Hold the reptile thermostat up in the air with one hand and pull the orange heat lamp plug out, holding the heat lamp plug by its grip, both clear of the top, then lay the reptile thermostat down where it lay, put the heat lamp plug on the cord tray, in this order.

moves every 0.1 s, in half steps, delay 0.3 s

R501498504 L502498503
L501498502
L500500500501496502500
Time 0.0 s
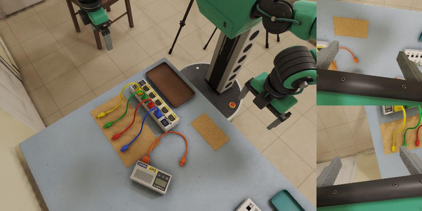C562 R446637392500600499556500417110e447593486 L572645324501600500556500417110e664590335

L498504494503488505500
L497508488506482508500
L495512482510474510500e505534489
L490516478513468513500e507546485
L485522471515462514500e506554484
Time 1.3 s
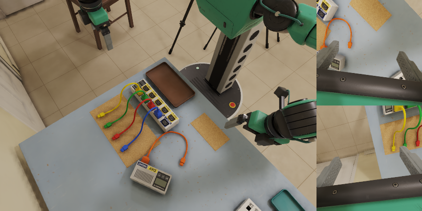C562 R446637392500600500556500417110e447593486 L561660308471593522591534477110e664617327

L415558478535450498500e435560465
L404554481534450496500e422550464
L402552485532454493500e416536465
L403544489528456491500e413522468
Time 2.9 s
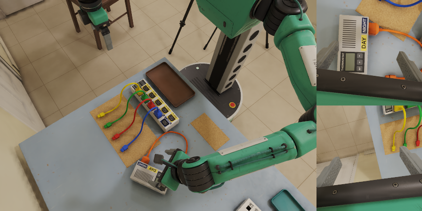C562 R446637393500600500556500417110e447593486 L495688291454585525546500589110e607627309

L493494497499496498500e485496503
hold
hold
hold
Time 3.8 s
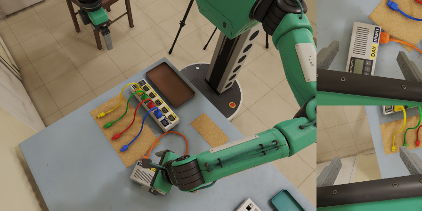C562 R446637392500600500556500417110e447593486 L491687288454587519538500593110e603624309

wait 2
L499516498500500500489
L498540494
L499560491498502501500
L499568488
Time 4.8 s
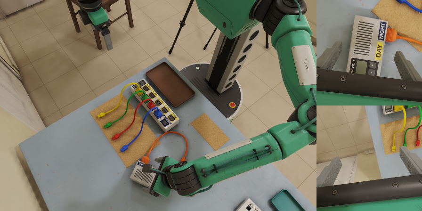C562 R446637392500600500556500417110e447593486 L490700285454587519539500592099e600631310

L499512503
hold
hold
hold
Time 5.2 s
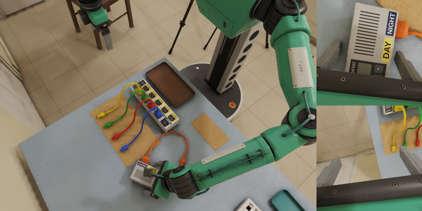C562 R446637393500600500556500417110e447593486 L490708285454586519539500592099e598633310

R501498502500500500460 L502496503500500500460
R501498502500500500460 L502496503500500500460
R501498504500500500460 L501496502500500500460
R501498504500500500463 L501498502500500500460
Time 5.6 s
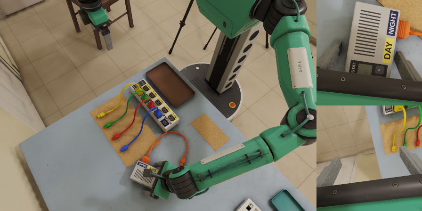C562 R446637392500600500556500417102e447593486 L490708285454586519539500592087e598633310

L501498502500500500490
L501498502500500500490
R507500493497498502500 L499490503498500501490
R517502472493492505500 L499476503
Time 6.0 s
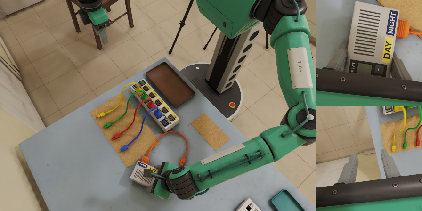C562 R446637392500600500556500417043e447593486 L490708285454586520539500592070e598633310

R530504448490484507500 L499458503
R541504429488480511500 L502444506
R548504414485476513500 L499432513
R553504403483472514500 L497428521
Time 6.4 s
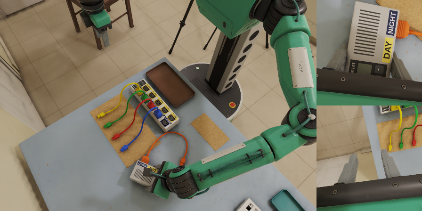C562 R449638386498600496561498421043e448593481 L490705285454587519539501592070e599632310

R554506398483470514500 L495426528e503468498
R554508395483470514500 L494428533e500464500
R556506394480470514500 L493430536502500499500e501468502
R556506394480472514500e549510426 L494432538e500478500
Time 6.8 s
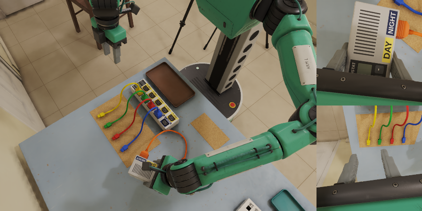C562 R460639366490598484576497435043e454594467 L490691288453586519539501592070e602626309

R557508398481472515500 L494434541e501478502
R556512401483474514500 L495436539
R551522415485480510500 L495442535500498500500
R540532431490488507500 L494448531
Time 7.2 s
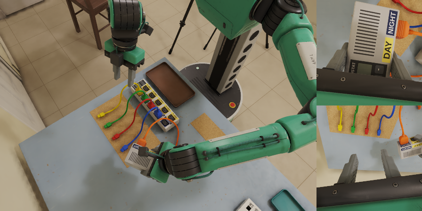C562 R471641342485594469588498452043e464596452 L488677296454587519539500592070e603619309

R532540451495494503500 L495456528
R523538467 L497464521
R515528483 L499474516
R508512494
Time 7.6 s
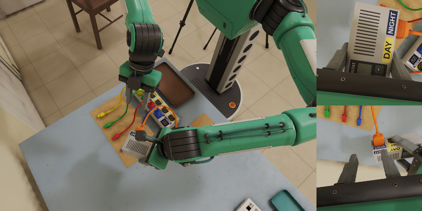C562 R480648327484591462592500462043e474601440 L487667302454587518538500593070e604615310

hold
hold
hold
hold
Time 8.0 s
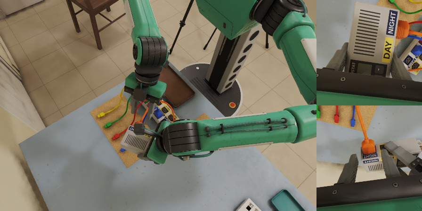C562 R483652324484591461592500462043e476604438 L486665303454587519538500593070e604614310

hold
R500496507
R501496509
R500496507
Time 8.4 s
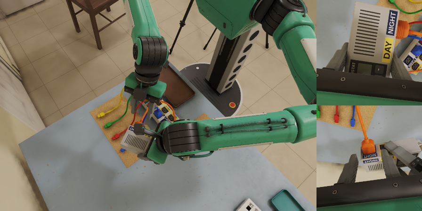C562 R483652324484591461592500462043e476604438 L486665303454587519538500593070e604615310

hold
hold
hold
hold
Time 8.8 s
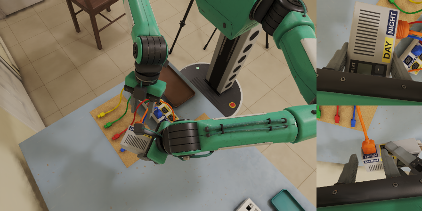C562 R482651324484591461592500462043e475603438 L486665303454587519538500593070e604615310

hold
hold
R497516495497498499500
R493538486
R489548481497498499500
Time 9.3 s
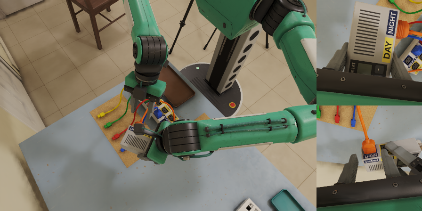C562 R482651324484591461592500462043e475603438 L486665303454587519538500593070e604615310

R491546480
R494536485
R497524492
R497512499
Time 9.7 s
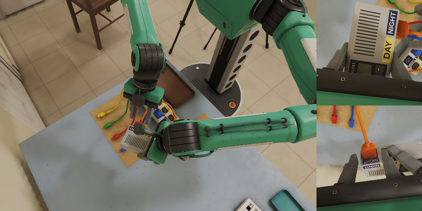C562 R480659321485590460593499463043e477610435 L486665303454587519538500593070e604615310

L501494504
hold
R502496503
hold
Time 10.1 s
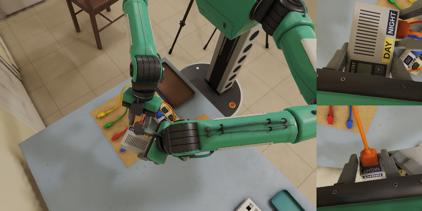C562 R480665318485590460593499463043e478612434 L486665303454587519538500593070e604614310

hold
hold
R502496503
hold
hold
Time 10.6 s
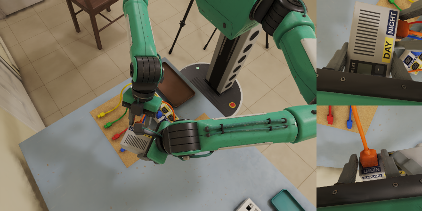C562 R480664318485590460593499463043e478612434 L486664303454587519538500593070e604614310

hold
R501498504500500500460
R501498504500500500460
R502498503500500500460
R502496503500500500490
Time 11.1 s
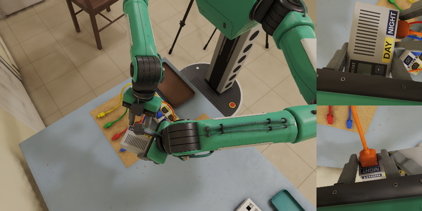C562 R480664318485590460593499463042e478612434 L486665303454587519538500593070e604614310

R505496507500500500490
R509496516502504499490
R512496521503506498500
R513496525505506497500
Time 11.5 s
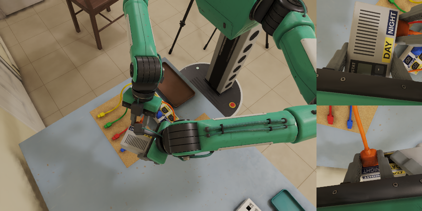C562 R480664319485590460593499463029e478612434 L487664303454587519538500593070e604614310

R515496529506506498500
R517496532508506497500
R519496535
R518496536
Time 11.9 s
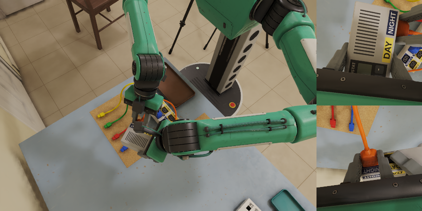C562 R481664321483591462591499458029e477610435 L487664305455587522542498591070e603615310

R512496535
R510498536
R510498529
R506498515
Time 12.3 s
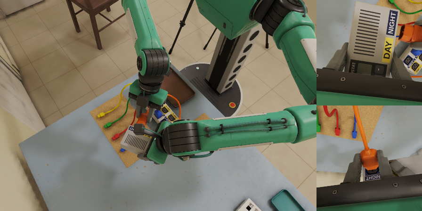C562 R484664328484592464590499457029e473608439 L486664303454587519538500593070e604614310

R503498508
hold
hold
hold
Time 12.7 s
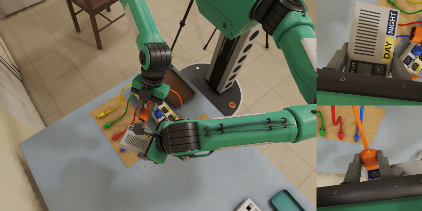C562 R486664331484592465590499457029e471607441 L486664303454587519538500593070e604615310

hold
R499498503
hold
hold
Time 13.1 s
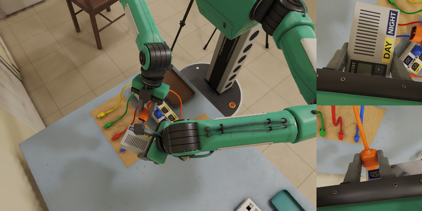C562 R486664331484592465590499457029e471607441 L486664303454587519538500593070e604615310

hold
hold
hold
hold
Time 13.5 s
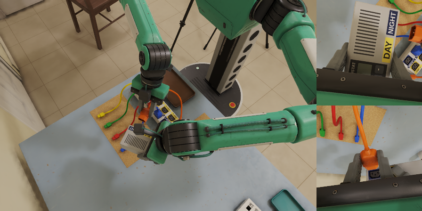C562 R485664331484592465590499457029e471607441 L486664303454587519538500593070e604615310

hold
hold
hold
hold
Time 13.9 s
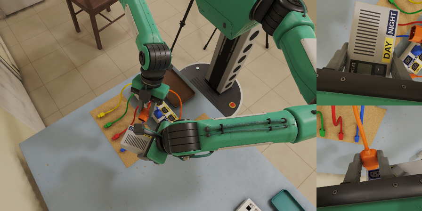C562 R485664331484592465590499457029e471607441 L486664303454587519538500593070e604615310

hold
R503496522500512500500 L503514493
R508494543500524500500 L506534481
R512494564498536501500 L509554470501500502500
R516494581501546502500 L510566462e493530497
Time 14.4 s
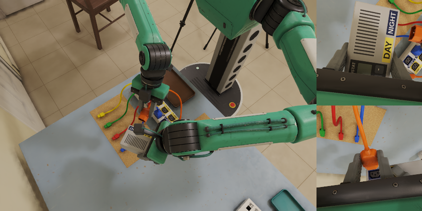C562 R486664333483592465589499454029e470607442 L486666303454587519538500593070e604615310

R518496594501556502500 L511578456501502502500e487530499
R520498603501562502500 L512584453
R521510609501564502500 L511586456
R521518609501564502500 L508580463
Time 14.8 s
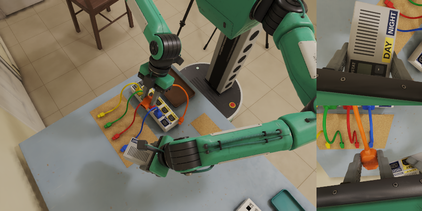C562 R489663348472592472570499428029e466599448 L488680294453586520539499592070e603621309

R524536610501564502500 L506574477
R523550608501562502500 L504564488
R522566603501560502500 L502550496
R522578596501556502500 L503538501
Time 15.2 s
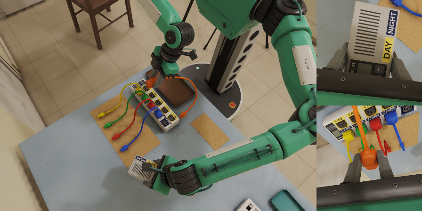C562 R493668370461591487531500405029e464595452 L490698286453586521539499592070e600629310

R522584585501550502500 L501524504e484510501
R520582579500544500500 L499512503
R517572568498538501500
R513562559498534501500 L502500503
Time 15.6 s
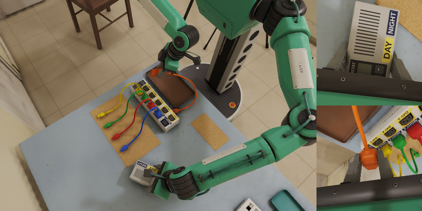C562 R498683389459591504490500400029e462601452 L490708285453586521539499592070e598633310

R513550544501526502500 L502498503501500502500
R509538535500520500500
R506520520500512500500
hold
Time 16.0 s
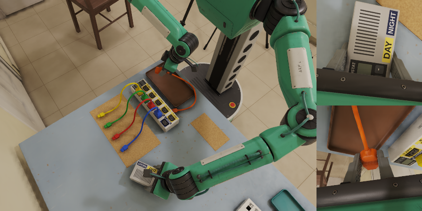C562 R501697402460591514466500406029e460609452 L490708285453586520539499592070e598633310

R502498503
hold
L501496502500500500500
hold
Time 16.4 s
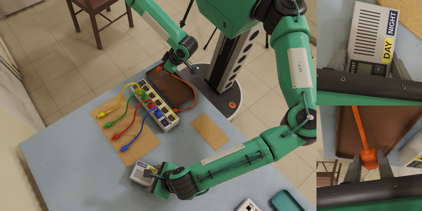C562 R502700404461591516461500408029e460611451 L490708285453586520539499592070e598633310

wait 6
L502496503500500500540
hold
L499496503
L499496503
hold
hold
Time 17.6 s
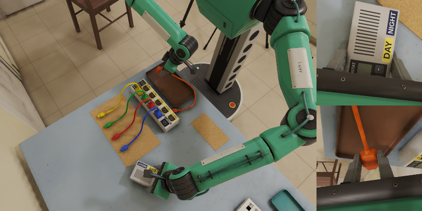C562 R502700404461591516461500408029e460611452 L490708285453586520539499592070e598633310

hold
hold
hold
R499502503 L502486503
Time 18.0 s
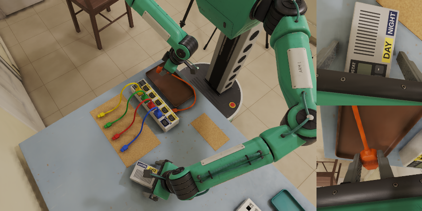C562 R502700404461591516461500408029e460611452 L490708285453586521539499592110e598633310

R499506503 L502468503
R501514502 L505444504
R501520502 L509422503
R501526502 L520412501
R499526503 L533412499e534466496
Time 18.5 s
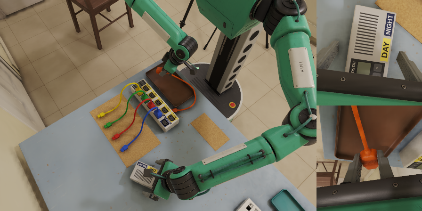C562 R502702404461591516461500408029e460612451 L490702285453586521539499592110e600631310

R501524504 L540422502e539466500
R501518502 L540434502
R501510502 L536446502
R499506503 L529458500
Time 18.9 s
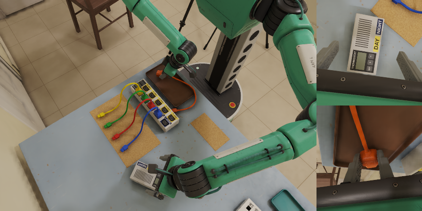C562 R502708404461591516461500408029e461616450 L496685285453586520539499592110e608624309

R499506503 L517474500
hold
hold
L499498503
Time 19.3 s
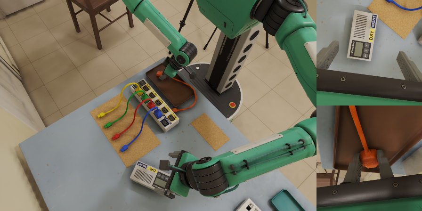C562 R502708404460590517461500408029e461616449 L503676284453586520539499592110e614621310

hold
R501498502500500500500
hold
hold
hold
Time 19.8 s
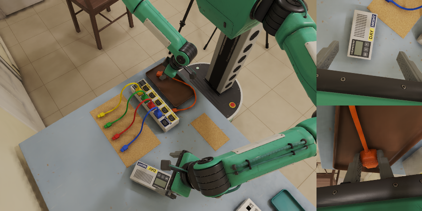C562 R502708404460590517461500408029e461616449 L503676284453586520539499592110e614621310

hold
R499500503500500500517
hold
hold
hold
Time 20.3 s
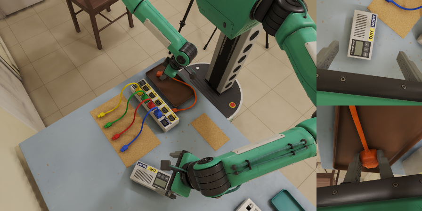C562 R502708404460590517461500408029e461616449 L503676284453586520539499592110e614621310

R502490503499500498500
R501474504
R499452503499500498500
R499428503
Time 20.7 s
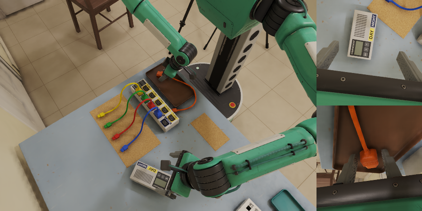C562 R502708404461590517461500408046e461616450 L503676284453586521539499592110e614621310

R499412503
R499412503
R499420503
R501432504
